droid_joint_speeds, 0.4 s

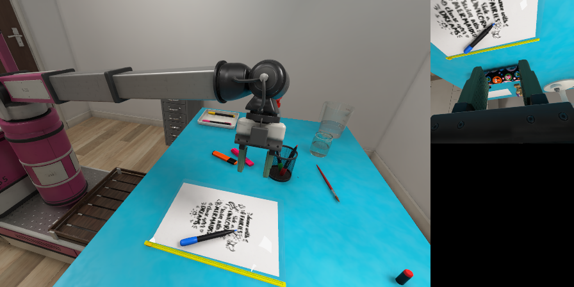R joints 12 99 281 296 -20 -96 79, 1016 -286 180, -1 -35 -94, 100 -6 1, 44. Camera 1008 -644 453, -19 83 -53, 97 24 3

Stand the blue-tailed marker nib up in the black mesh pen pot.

[0.13, -0.08, -0.005, -0.006, 0.44, -0.01, 1.17, 0.53]
